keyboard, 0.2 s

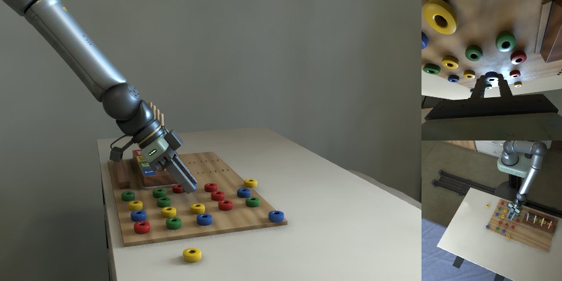R -51 323 924, 60 80 -4, 6 0 100, 28. Base. Camera 371, 0 24 97, 100 2 0

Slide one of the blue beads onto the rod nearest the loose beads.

> a10 r34 w20 q3 x28
